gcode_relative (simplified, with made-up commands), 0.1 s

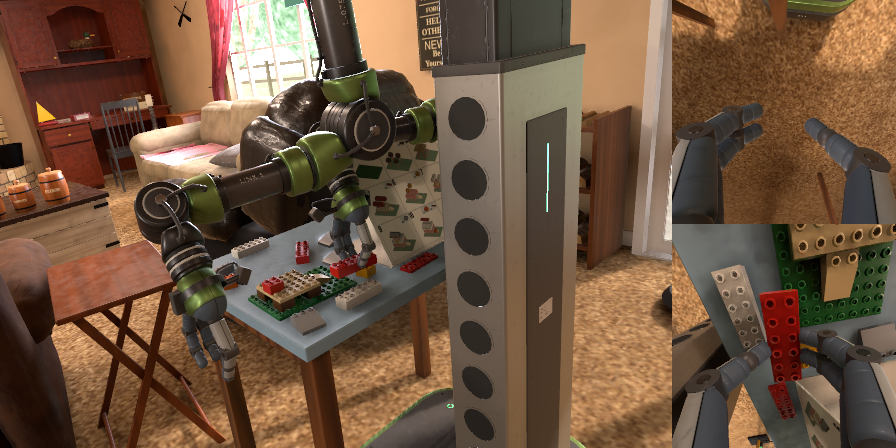R 150 139 65, 4 -1 -100, 99 -14 4, 25, tips 0 -21 144, 12 21 146, -12 21 146. L 71 499 51, 0 0 -100, -100 0 0, 42, tips 0 30 145, 12 -29 146, -12 -29 147. Base. Camera -550 734 462, 74 -59 -33, -65 -75 -13

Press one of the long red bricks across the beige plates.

T1 G91 G1 X8.6 Y6.4 Z9.0 A0.5 B0.5 C0.0 S10.0
T2 G91 G1 X0.0 Y0.0 Z0.0 A0.0 B0.0 C0.0 S42.5
